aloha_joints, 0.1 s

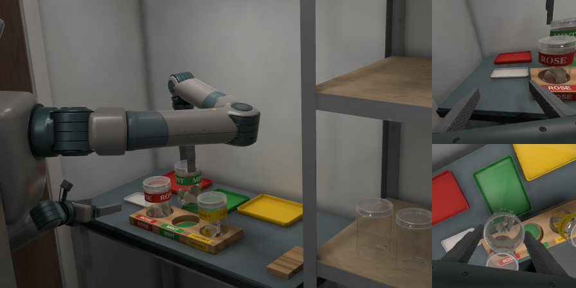R joints 73 66 -67 109 85 -99 108, 543 -422 189, 0 0 -100, -92 -40 0, 87. L joints 8 3 -71 119 -48 -69 -130, 455 -157 85, 90 -34 -27, -35 -94 -1, 106. Torso joints 774. Base. Camera -1295 -773 871, 94 13 -32, 12 -99 -6
[0.136, 0.057, -1.247, 2.085, -0.842, -1.211, -2.267, 0.83, 1.267, 1.146, -1.168, 1.905, 1.490, -1.723, 1.885, 0.68, 0.774, 0.000, 0.000, 0.000]

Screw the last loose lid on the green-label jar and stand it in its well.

[0.135, 0.057, -1.247, 2.083, -0.843, -1.210, -2.264, 0.83, 1.234, 1.292, -1.169, 2.105, 1.533, -1.685, 1.950, 0.51, 0.774, 0.000, 0.000, 0.000]
